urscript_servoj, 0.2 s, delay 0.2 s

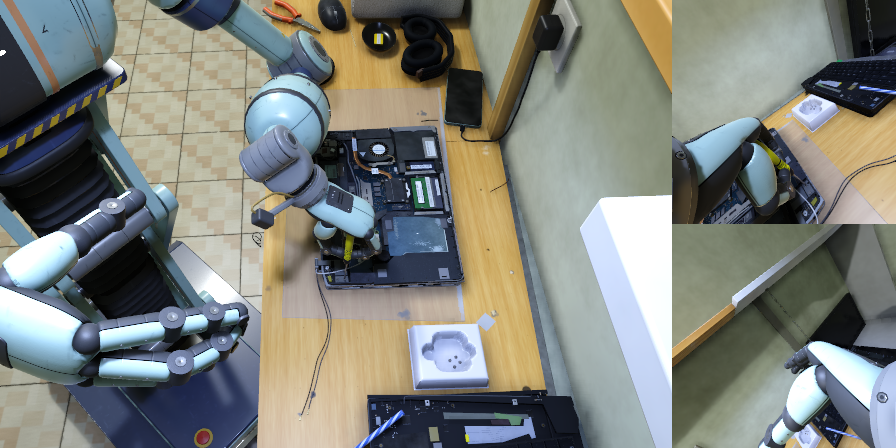R joints 63 36 -30 127 -118 72 -74, 506 -38 492, 7 94 -32, 99 -10 -8, 96, tips 15 -12 123, 21 106 124, 4 106 125, -13 107 122. L joints 14 38 -36 133 1 -105 78, 442 230 77, 9 -4 -100, -82 -57 -5, 1, tips 18 -35 107, 19 -56 108, 7 -45 63, -10 -43 55. Torso joints 488. Camera 707 -103 814, -36 41 -84, 74 67 1
servoj([1.0960, 0.6298, -0.5179, 2.2082, -2.0629, 1.2512, -1.2930]) # right
rq_move(0) # right
set_thumb([0.015, -0.012, 0.123]) # right
set_index([0.021, 0.106, 0.124]) # right
set_middle([0.004, 0.106, 0.125]) # right
set_ring([-0.013, 0.107, 0.122]) # right
servoj([0.2492, 0.6638, -0.6279, 2.3215, 0.0257, -1.8273, 1.3568]) # left
rq_move(253) # left
set_thumb([0.018, -0.035, 0.107]) # left
set_index([0.019, -0.056, 0.108]) # left
set_middle([0.007, -0.045, 0.063]) # left
set_ring([-0.010, -0.043, 0.055]) # left
set_torso([0.488])

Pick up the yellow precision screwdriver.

servoj([0.2494, 0.6616, -0.6270, 2.3186, 0.0270, -1.8283, 1.3579]) # left
rq_move(255) # left
set_thumb([0.019, -0.047, 0.101]) # left
set_index([0.022, -0.044, 0.100]) # left
